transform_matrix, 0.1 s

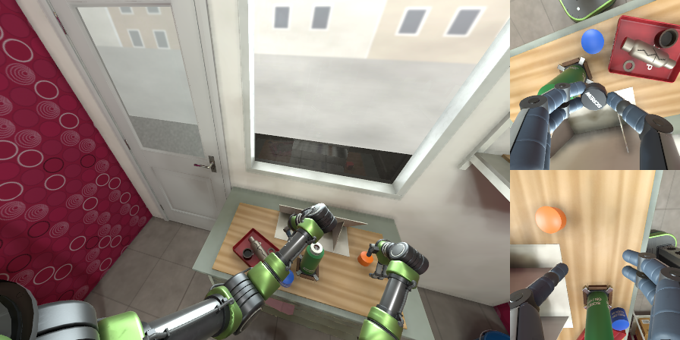R 479 -473 195, -1 1 -100, -99 11 1, 70, tips 0 -44 146, 12 43 147, -12 43 147. L 517 -139 275, -3 -4 -100, 56 82 -5, 26, tips 0 22 145, 12 -20 147, -12 -21 147. Base. Camera 118 4 1022, 75 6 -66, 8 -100 0
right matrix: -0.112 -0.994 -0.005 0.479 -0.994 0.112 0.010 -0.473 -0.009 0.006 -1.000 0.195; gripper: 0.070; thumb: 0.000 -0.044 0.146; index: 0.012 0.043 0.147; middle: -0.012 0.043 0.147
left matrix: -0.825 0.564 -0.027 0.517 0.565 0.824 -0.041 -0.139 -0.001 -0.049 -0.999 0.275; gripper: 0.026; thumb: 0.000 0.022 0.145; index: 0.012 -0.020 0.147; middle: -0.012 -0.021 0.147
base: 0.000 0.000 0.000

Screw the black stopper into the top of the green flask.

right matrix: -0.232 -0.973 -0.005 0.525 -0.973 0.232 0.003 -0.507 -0.001 0.005 -1.000 0.160
left matrix: -0.849 0.528 -0.026 0.518 0.528 0.848 -0.041 -0.201 0.001 -0.049 -0.999 0.291; gripper: 0.011; thumb: 0.000 0.012 0.142; index: 0.012 -0.012 0.144; middle: -0.012 -0.011 0.144
